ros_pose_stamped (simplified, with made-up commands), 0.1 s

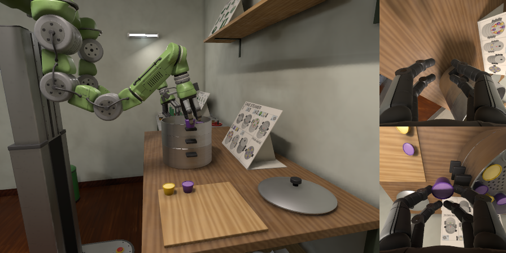R 537 -202 1088, 27 1 -96, -5 100 -1, 35, tips 18 -25 147, 18 26 147, -18 8 147, -18 -8 147. L 512 270 1024, 32 -23 -92, 75 -53 40, 30, tips 18 23 147, 18 -23 146, -18 -23 147, -18 23 146. Base. Camera 365 -1035 1242, 18 96 -21, 98 -19 -2
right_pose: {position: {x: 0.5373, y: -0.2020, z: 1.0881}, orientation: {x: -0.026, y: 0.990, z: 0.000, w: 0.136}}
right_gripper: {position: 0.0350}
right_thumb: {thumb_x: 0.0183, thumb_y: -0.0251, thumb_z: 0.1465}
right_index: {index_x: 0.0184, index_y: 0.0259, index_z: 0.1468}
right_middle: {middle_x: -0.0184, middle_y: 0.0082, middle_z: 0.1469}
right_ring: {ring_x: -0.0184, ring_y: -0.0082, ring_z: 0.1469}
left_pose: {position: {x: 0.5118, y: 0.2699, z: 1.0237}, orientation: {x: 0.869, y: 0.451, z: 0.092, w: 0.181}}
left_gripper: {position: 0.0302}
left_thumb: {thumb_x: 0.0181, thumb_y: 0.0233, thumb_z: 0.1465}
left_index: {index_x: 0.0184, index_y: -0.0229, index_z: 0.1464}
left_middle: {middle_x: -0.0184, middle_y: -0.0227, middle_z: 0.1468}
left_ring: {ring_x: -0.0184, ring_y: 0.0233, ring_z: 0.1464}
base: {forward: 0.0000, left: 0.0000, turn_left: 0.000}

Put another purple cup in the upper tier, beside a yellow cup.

right_pose: {position: {x: 0.5154, y: -0.1408, z: 1.1113}, orientation: {x: -0.088, y: 0.988, z: 0.010, w: 0.129}}
right_gripper: {position: 0.0205}
right_thumb: {thumb_x: 0.0183, thumb_y: -0.0173, thumb_z: 0.1447}
right_index: {index_x: 0.0184, index_y: 0.0135, index_z: 0.1438}
right_middle: {middle_x: -0.0184, middle_y: 0.0080, middle_z: 0.1468}
right_ring: {ring_x: -0.0184, ring_y: -0.0080, ring_z: 0.1468}
left_pose: {position: {x: 0.5117, y: 0.2698, z: 1.0239}, orientation: {x: 0.869, y: 0.451, z: 0.092, w: 0.181}}
left_thumb: {thumb_x: 0.0181, thumb_y: 0.0239, thumb_z: 0.1466}
left_index: {index_x: 0.0184, index_y: -0.0226, index_z: 0.1464}
left_middle: {middle_x: -0.0184, middle_y: -0.0229, middle_z: 0.1468}
left_ring: {ring_x: -0.0184, ring_y: 0.0236, ring_z: 0.1464}
base: {forward: 0.0001, left: -0.0001, turn_left: 0.000}
